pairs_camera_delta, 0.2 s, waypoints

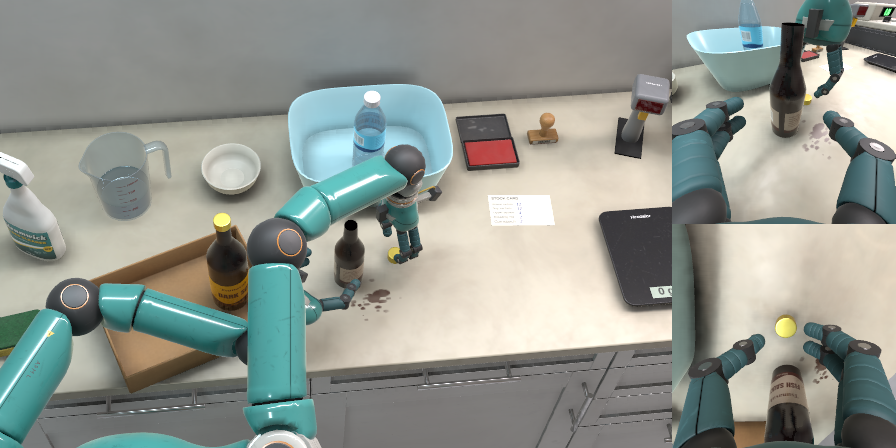R 113 35 1912, -2 58 82, 47 73 -50, 42, tips 0 -30 145, 12 30 146, -12 30 146. L -14 87 1811, 49 -48 73, 85 44 -29, 88, tips 0 53 146, 12 -52 147, -12 -52 147. Camera 1630, 2 -58 -82

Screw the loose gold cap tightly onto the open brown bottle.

R: position x=-1 y=+11 z=+16 rotation rx=-0.1 ry=+0.0 rz=+0.0 grip=-8 thumb thumb_x=+0 thumb_y=+7 thumb_z=-1 index index_x=+0 index_y=-5 index_z=+0 middle middle_x=+0 middle_y=-5 middle_z=+0 | L: position x=+1 y=+0 z=+0 rotation rx=-0.1 ry=+0.1 rz=+0.2 grip=+1 thumb thumb_x=+0 thumb_y=+0 thumb_z=+0 index index_x=+0 index_y=+0 index_z=+0 middle middle_x=+0 middle_y=+0 middle_z=+0
